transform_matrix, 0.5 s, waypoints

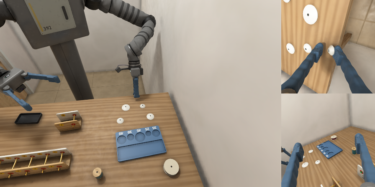R 489 -178 263, 82 57 -7, 57 -82 -4, 124. L 511 217 23, 39 -20 -90, -80 41 -44, 25. Camera 975 -107 644, -54 41 -74, 59 81 2
right matrix: 0.079 0.572 0.816 0.489 0.009 -0.819 0.573 -0.178 0.997 -0.038 -0.070 0.263; gripper: 0.124
left matrix: -0.460 -0.797 0.392 0.511 -0.888 0.414 -0.200 0.217 -0.003 -0.440 -0.898 0.023; gripper: 0.025

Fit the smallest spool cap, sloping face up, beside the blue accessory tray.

right matrix: 0.079 0.573 0.816 0.489 0.009 -0.819 0.574 -0.178 0.997 -0.038 -0.070 0.263
left matrix: -0.460 -0.865 0.200 0.516 -0.888 0.449 -0.100 0.213 -0.003 -0.224 -0.975 0.021
